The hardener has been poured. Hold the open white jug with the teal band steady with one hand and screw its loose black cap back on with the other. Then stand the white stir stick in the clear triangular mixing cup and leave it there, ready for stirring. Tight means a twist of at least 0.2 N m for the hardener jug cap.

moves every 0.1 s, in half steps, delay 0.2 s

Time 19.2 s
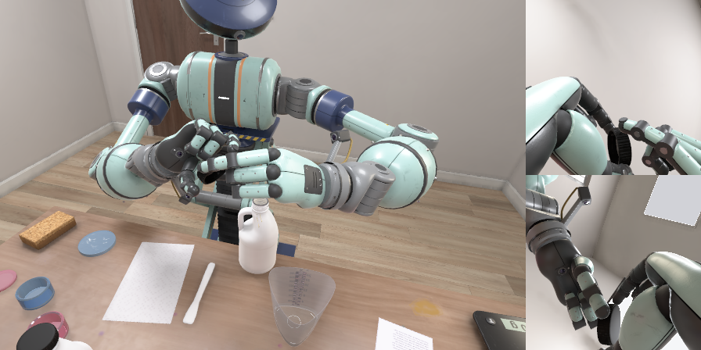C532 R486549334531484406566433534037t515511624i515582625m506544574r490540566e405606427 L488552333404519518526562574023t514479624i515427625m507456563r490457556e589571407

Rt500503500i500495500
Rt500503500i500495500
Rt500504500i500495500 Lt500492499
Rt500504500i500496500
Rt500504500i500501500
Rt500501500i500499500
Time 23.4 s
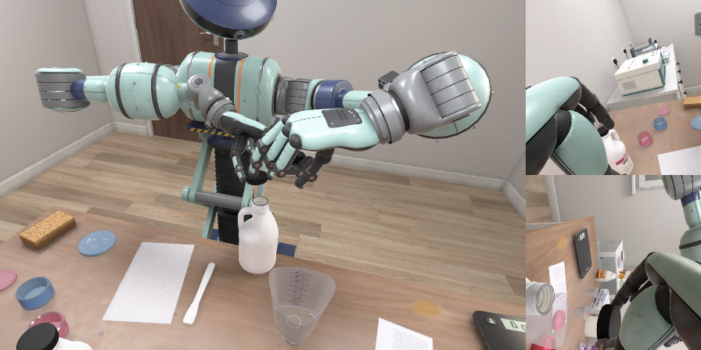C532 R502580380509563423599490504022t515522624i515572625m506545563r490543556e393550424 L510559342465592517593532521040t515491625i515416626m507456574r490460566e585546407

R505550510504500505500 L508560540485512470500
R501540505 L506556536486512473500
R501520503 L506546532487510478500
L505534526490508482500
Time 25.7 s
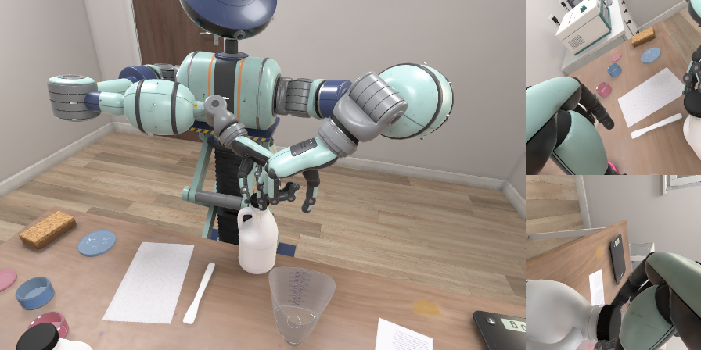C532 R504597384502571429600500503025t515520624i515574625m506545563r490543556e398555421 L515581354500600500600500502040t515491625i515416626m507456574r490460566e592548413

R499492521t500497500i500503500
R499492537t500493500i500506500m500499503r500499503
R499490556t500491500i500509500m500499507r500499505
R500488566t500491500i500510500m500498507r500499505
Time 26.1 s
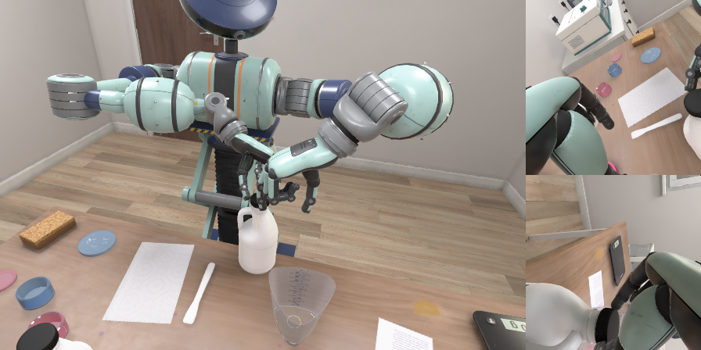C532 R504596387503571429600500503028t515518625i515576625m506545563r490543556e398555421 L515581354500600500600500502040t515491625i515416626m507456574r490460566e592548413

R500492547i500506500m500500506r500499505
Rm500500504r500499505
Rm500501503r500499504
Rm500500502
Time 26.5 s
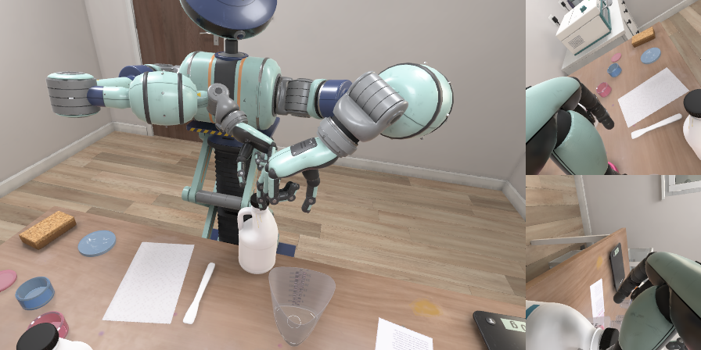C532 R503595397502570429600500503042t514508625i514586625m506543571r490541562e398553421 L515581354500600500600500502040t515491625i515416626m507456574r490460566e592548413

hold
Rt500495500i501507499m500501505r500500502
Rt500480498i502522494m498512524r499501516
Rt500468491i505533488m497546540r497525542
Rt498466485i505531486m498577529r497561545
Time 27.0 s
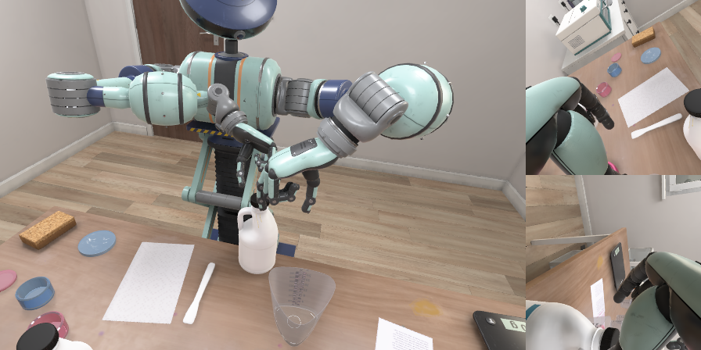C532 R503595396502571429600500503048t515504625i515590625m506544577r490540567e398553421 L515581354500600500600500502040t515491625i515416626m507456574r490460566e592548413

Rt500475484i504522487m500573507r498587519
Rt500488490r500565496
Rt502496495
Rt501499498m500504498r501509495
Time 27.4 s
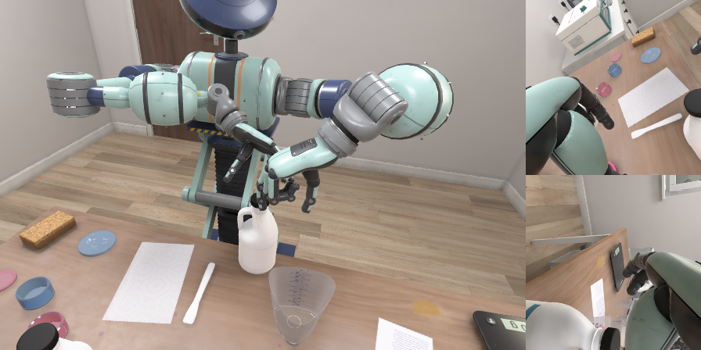C532 R503595396502571429600500503096t514469612i520625611m504615614r487598616e398553421 L515581354500600500600500502040t515491625i515416626m507456574r490460566e592548413

Rr500503498
Lt500502500i501497500m499500504
Lt500509501i503489501m499495523
Lt500516500i505486501m498472544
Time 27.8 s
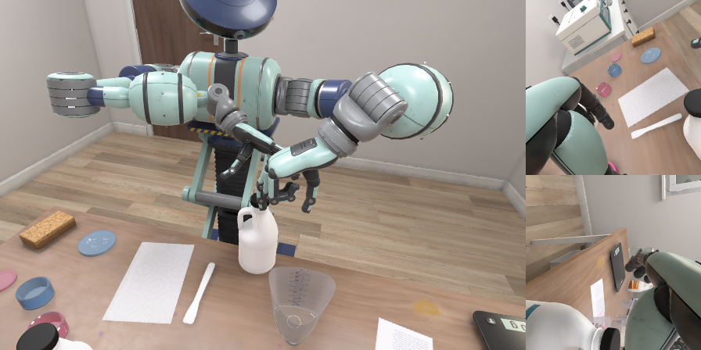C532 R503595396502571429600500503096t515464606i521629607m504630608r488631604e398553421 L515581354500600500600500502040t515491625i515416626m507456574r490460566e592548413

Lt501518498i506483498m498449543
Li506489498m499450527
Lt500506498m503467506
Lm502483500
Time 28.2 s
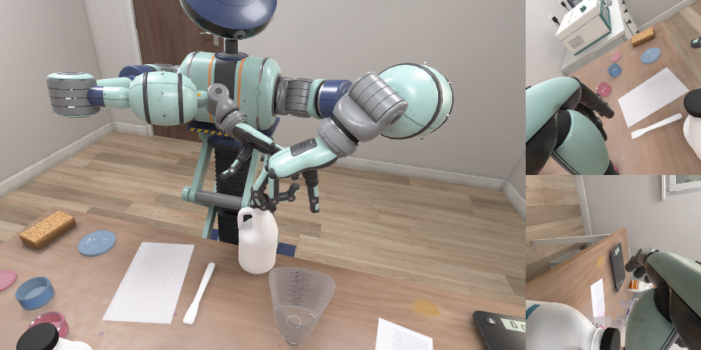C532 R503595396502571429600500503096t515464606i521629607m504630608r487631604e398553421 L515581354500600500600500502085t515508624i521397625m503419623r490460566e592548413

Lm502491499
hold
R500516504494496499500t500503503i500497503m500497503r500497503 L494500522t500491502i500503501m500506500
R494548506485488498500t500506506i500494506m500493506r500493506 L481500554t500488502i500507501m500511500e502494504
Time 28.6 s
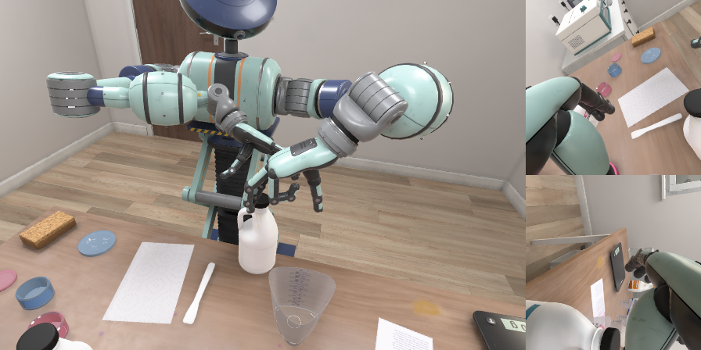C532 R503595396502571429600500503096t515464606i521629607m504630608r487631604e398553421 L515581354500600500600500502096t515512623i524396625m506394625r490460566e592548413

R489572510478482498500t500510508i500491508m500490508r500490508 L472502577t500486501i500510500m500512500
R487578511474480496500t500510508i500489509m500489509r500489509 L470502585t500488500i500508499m500510500
R491582504476480497500t500508506i500494504m500495504r500496504 L471508583t500490500m500510500
R495584490479484499500t500506503i501495503m500495503r500496503e470582519 L471516578t500496500i500504499m500505500
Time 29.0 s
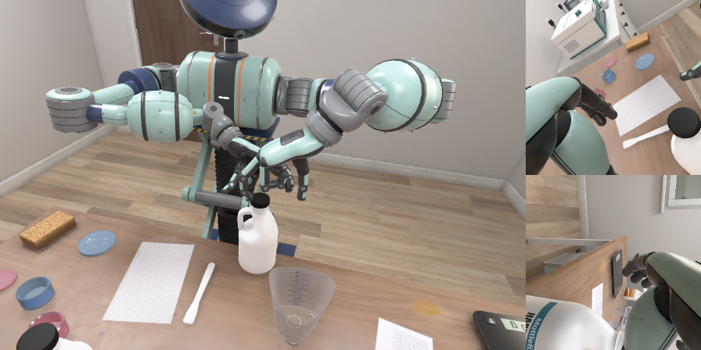C532 R502605397510562422599499513096t515471613i521622614m504622615r487622611e395563421 L511581365500600500600500502078t515498625i523406627m506406625r490460566e596547416

R499576478484488500500t500499500m500499500r500497502e478564517 L476522567t500497500i500505500m500505500
R505558473t500498498i500495503m500497501 L481526554502502501500i500506500
R507542469498498499500t500496497i500499501m500499501 L488520535t500499500i500501500m500501500
R509530473t500501500 L497510517t500493499i500503500m500503499r500499499
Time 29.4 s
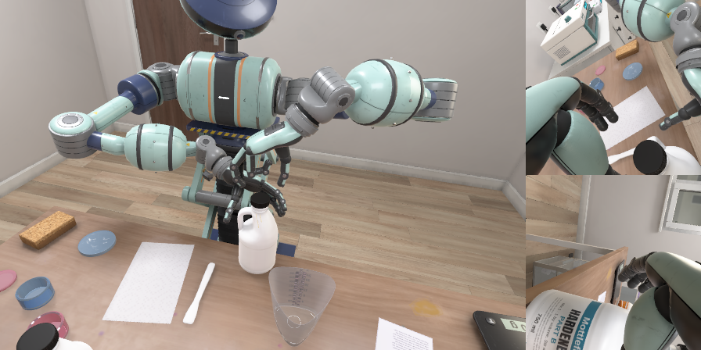C532 R501622394520551416597500523096t515477617i521616618m504617619r487617616e389580424 L505585380500600499600500502064t515492625i523412625m506414625r490460566e599548419

R507524476t500504502i499500500m500501500 Lt500499500i500501500m500501500r500500501
R507522481t500508503i500496501m500499500 Lt500494500i500505500m500504500r500500499
R506518487t500501501i500501500 Lt500503500i500501500m500499500r500500501
R503508495t501499500m500500501 Lt500503500m500499500
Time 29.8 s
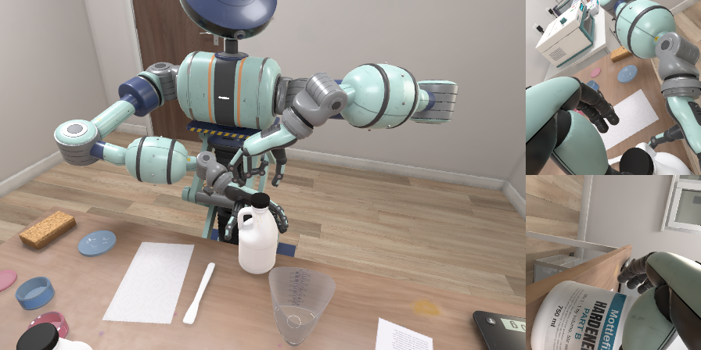C532 R503628387521550416597500524096t515478617i521614619m504616620r487616616e390586425 L504587383500600500600500501058t515488624i523415625m506416625r490460566e600549420

Rt500498499i500502499
hold
L500498504
Rt500502502i500496503m500495502r500496502
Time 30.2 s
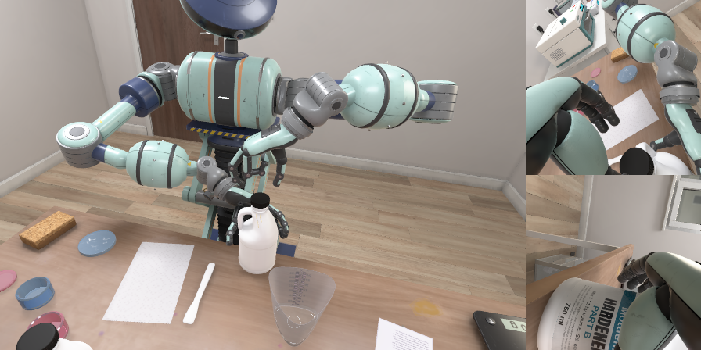C532 R503630386521550416597500524096t516479618i521615619m504616620r487616616e391587425 L504587383500600500600500501060t515490624i523416625m506416625r490460566e600549420

Rt500503503m500494504r500495503
Ri500495503m500494503r500495503
Rt500503501i500493503m500494503r500495503
Rt500505503i500493503m500494502r500495502
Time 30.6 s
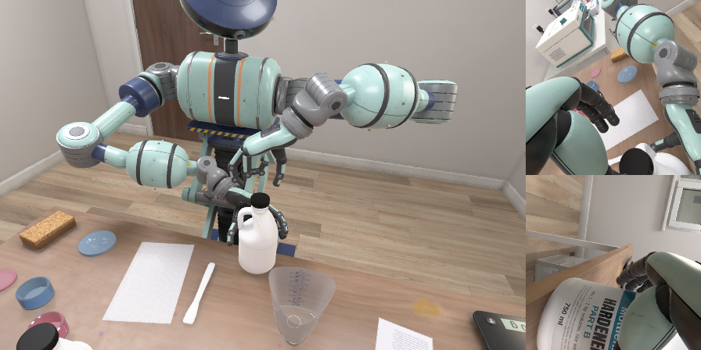C532 R503630386521550416597500524096t515481620i521611622m504611623r488612619e391587425 L504587383500600500600500501060t515490624i523416625m506416625r490460566e600549420

Rt500505503m500495501r500495502
Rt500504502m500495500r500495501
Rt500506502i500498501m500495500r500495500
Rt500506502i500495501m500495500r500495500
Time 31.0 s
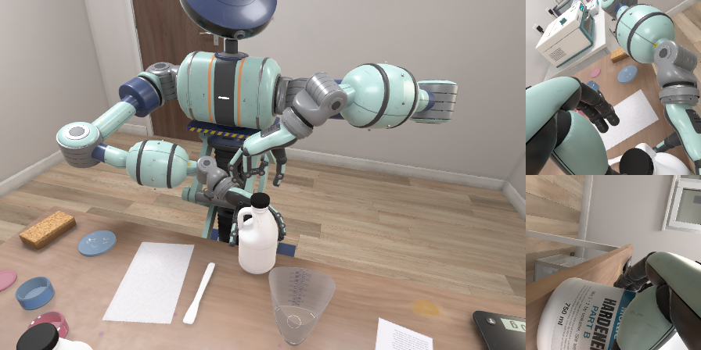C532 R503630386521550416597500524096t515486622i521604625m504604625r488606622e391587425 L504587383500600500600500501060t515490624i523416625m506416625r490460566e600549420

Rt500504501i500494500m500495500r500495500 L501498503
Ri500495500m500495500r500495500
Rt500504500i500497500m500495500r500495500
Rt500505500i500495500m499500500r500495500
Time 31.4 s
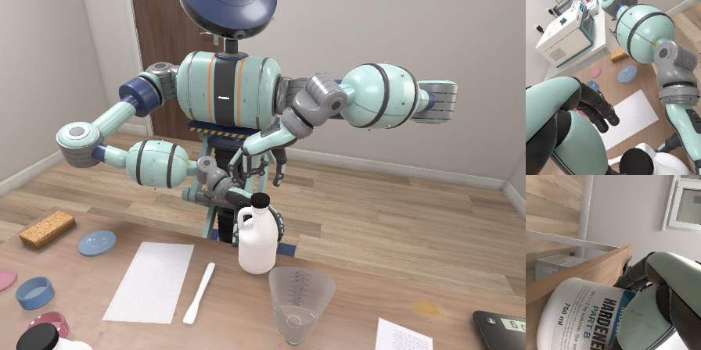C532 R503630386521550416597500524091t515492624i521598626m504598625r488599622e391587425 L504587383500600500600500501060t515490624i523416625m506416625r490460566e600549420

R499500502t500503500i500495500m500501500r500499500
Rt500506501i500498500m500498500r500499500
Rt500518502i500492501m500494500r500497500
Rt501530502i500485502m500490500r500495501
Rt501531501i500483502m500490500r500494501
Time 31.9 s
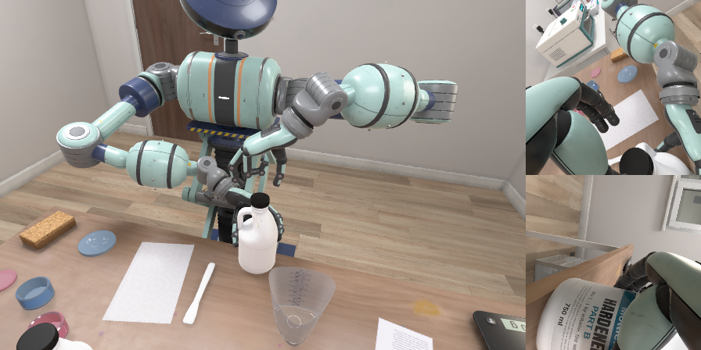C532 R503630386521550416597500524087t515495624i521596625m504598625r488597621e391587425 L504587383500600500600500501060t515490624i523416625m506416625r490460566e600549420

Rt501532500i500481501m500489500
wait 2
Ri499482501 L504522500
L508544498
L511546497
L507534500
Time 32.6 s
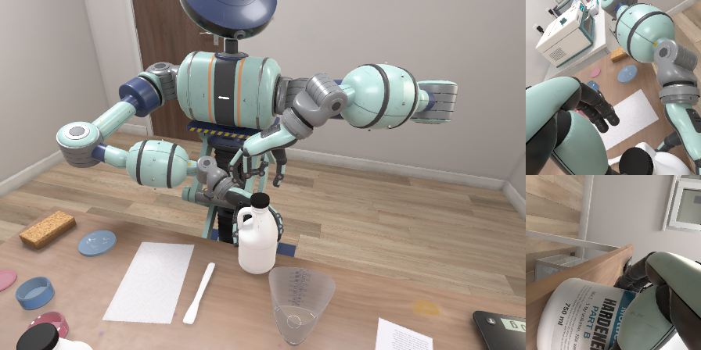C532 R503630386521550416597500524085t515496625i521595626m504597625r487596622e391587425 L504589383500600500600500501060t515490624i523416625m506416625r490460566e600550420

L503526502
L501522503
L499514502
hold
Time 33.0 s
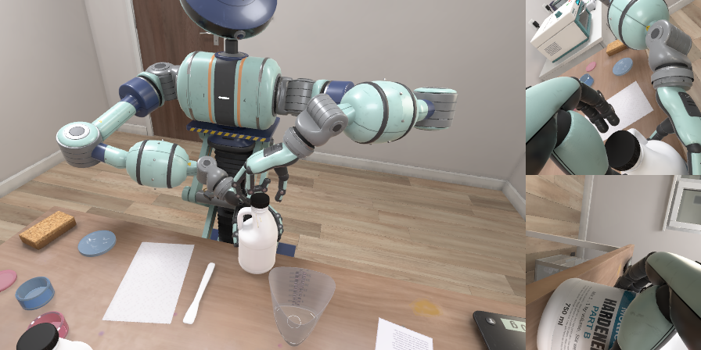C532 R503630386521550416597500524085t515496625i521595626m504597625r487596622e391587425 L506597383500600500600500501060t515490624i523416625m506416625r490460566e602553421

hold
hold
Lt500496500i500504500m500503500
Lt500495500i500505500m500505500
L501498503t500495500i500505500
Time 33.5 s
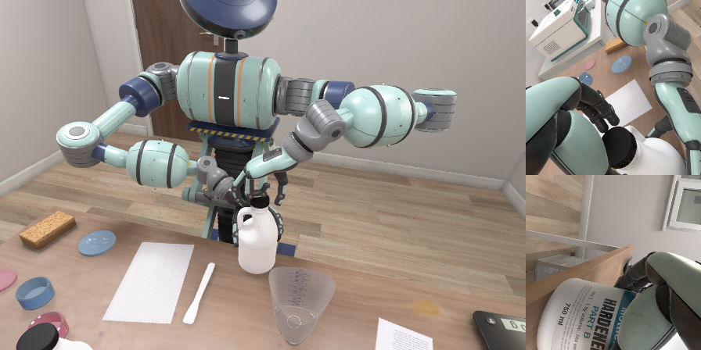C532 R503630386521550416597500524085t515496625i521595626m504597625r487596622e391587425 L505599383500600500600500501060t515490624i523416625m506416625r490460566e602554420

Lt500496500i500505500m500505500
Lt500496500i500505500m500505500
Lt500496500i500505500m500505500
Lt500496500i500505500m500505500
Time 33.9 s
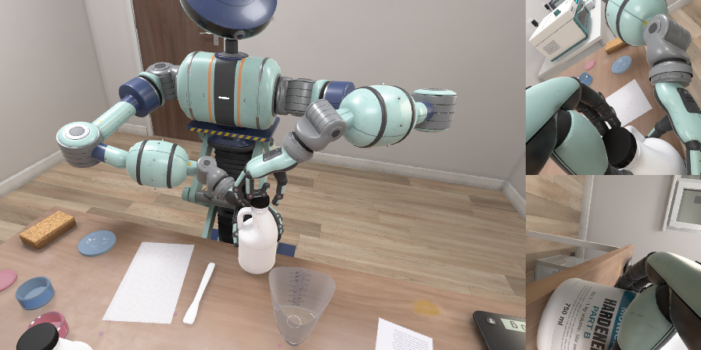C532 R503630386521550416597500524085t515496625i521595626m504597625r487596622e391587425 L505599383500600500600500501048t515485624i523423625m506422625r490460566e602554420

Lt500496500i501500500m500505500
Lt500496500i500499500m500505500
Lt500496500m500499500
Lt500499500
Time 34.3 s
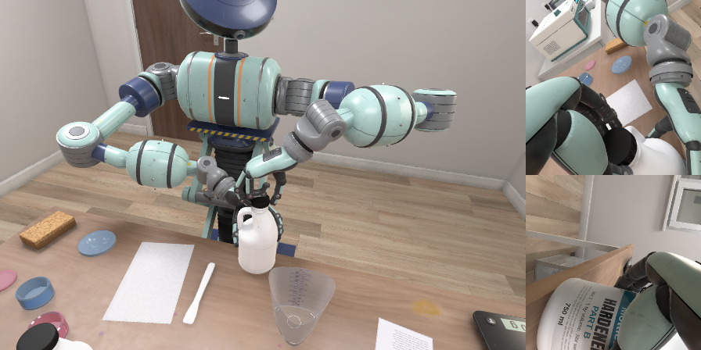C532 R503630386521550416597500524085t515496625i521595626m504597625r487596622e391587425 L505599383500600500600500501039t515480624i524425625m506427625r490460566e602554420

Lt500491498i499506499m500506498r500500499
Rt500532500m501489500r501495500 Lt501482496i499510498m500512497r500500497
Lt501482496i499510498
L501498503498520499500i499510499m500511497r500500497
L501500503498556499500r500500497
L499500502498584499500
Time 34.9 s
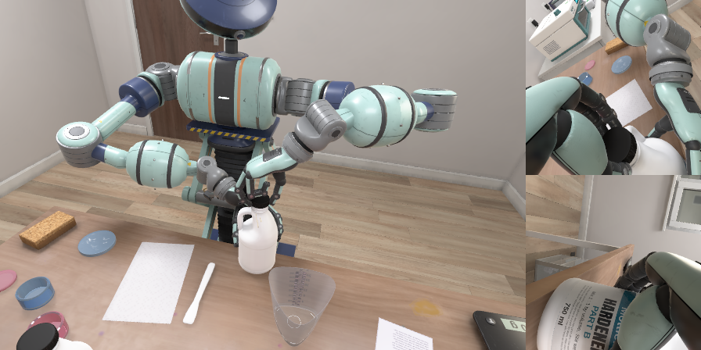C532 R503630386520550416597500524085t515496625i521595626m504597625r488596622e391587425 L505599383500600500600500499035t515477624i524426625m506428625r490460563e602554420

L499502502499598497500t501481495i499510498m500511497r500500497
L500502504497602498500
L500502504497604498500t501480494i499511497m500512496r500499497
L501504505497604498500t501477493i499512497m500513496r500499497
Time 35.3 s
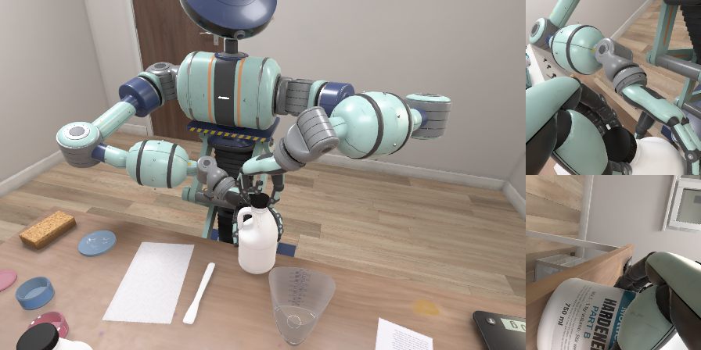C532 R503630386520550416597500524085t515496625i521595626m504597625r488596621e391587425 L505599383500600500581500441035t515477624i524427626m506428625r490460560e593554412

L501504505498604496500t502474492i499513497m500514495e404494442
L501504505498604496500i499512498m500513496r500499498
L500506504497604498500e410484460
L500506504495604497500t503473492r500498499e413454473
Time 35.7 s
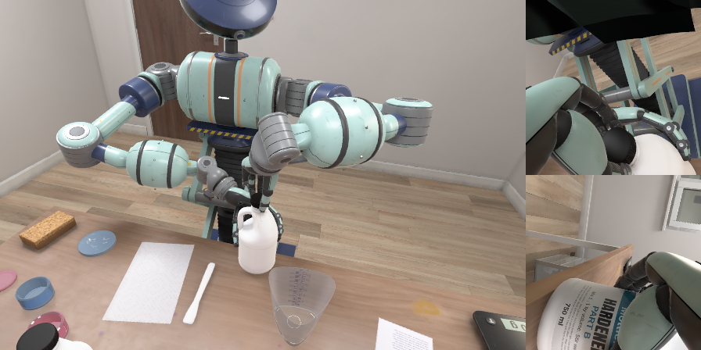C532 R503630386520550416597500524085t515497625i521595626m504597625r488596621e391587425 L505599383499600500507500400034t515478624i524428625m506429625r490458556e573553398

L501506505495604497500e418428488
L501506505495604497500e425416501
L502508504495606497500e430414511
L503508502494606499500e443424517
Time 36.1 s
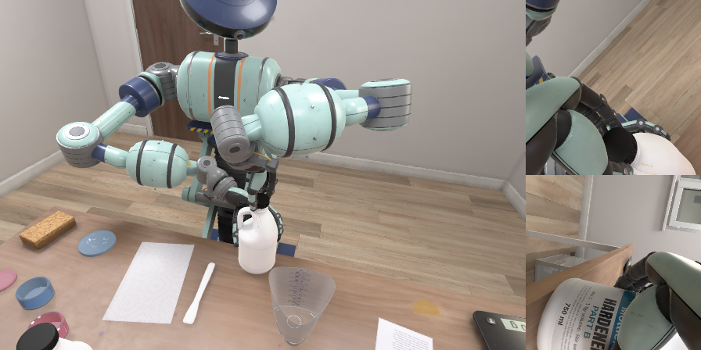C532 R503630386520550416597500524085t515496625i521595626m504597625r488596621e391587425 L505599383499600501444500417034t516478624i524428625m506430624r490457555e563543396

L503508502496606500500e459444517
L503508502496604500500t500472492m500510497e479464515
L502508501496604500500e501484510
L502508501497606501500e519500507
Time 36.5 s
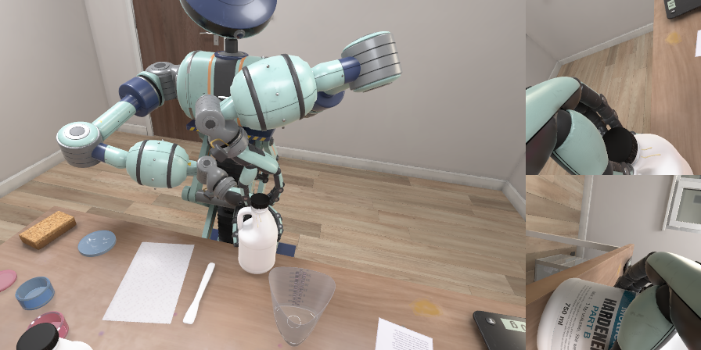C532 R503630386520550416597500523085t515496625i521595626m504597625r488596621e391587425 L505599383500600501402500480034t517478624i524428625m506431624r490456555e554526401

L502508501497606501500e538508507
L501508503497606501500e553514509
L501506503497604501500e570526512
L501506503497606501500
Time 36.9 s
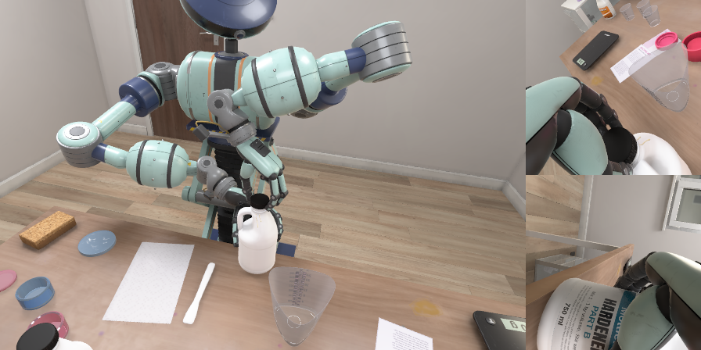C532 R503630386520550416597500523085t515496625i521595626m504597625r488596621e391587425 L505599383501600500415500553034t516478624i524428625m506430624r490456555e559522405

L501506503497606501500
L502504504499604502500
L502502504499600502500
L501502503496596502500e587562541
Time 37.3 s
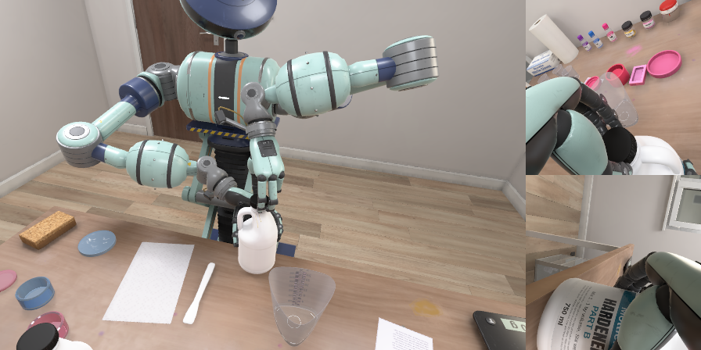C532 R503630386520550416597500523085t515496625i521595626m504597625r488596621e391587425 L505599383501600500476500597034t516477624i524428625m506429625r490456555e576527410

L501502503496588502500t500474492i498512497m500512497
L502500504496584502500
L501500503499578502500
L502500501499572502500
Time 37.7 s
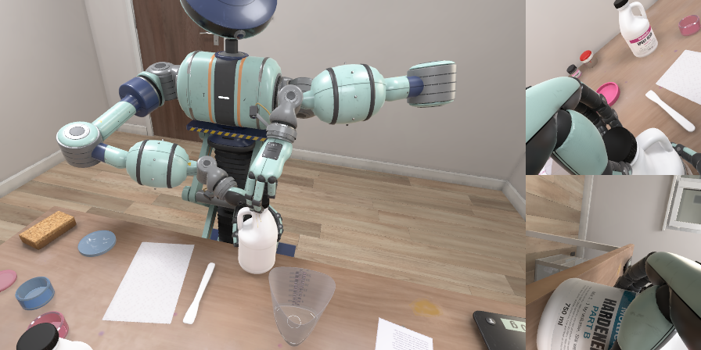C532 R503630386520550416597500524085t515496625i521595626m504597625r488596621e391587425 L505600383501600500542499591034t515477624i524427625m506429625r490456555e596539420

L502498501498570503500e509518505
L502498501498554503500
L501498503498526503500
L501498503499508502500
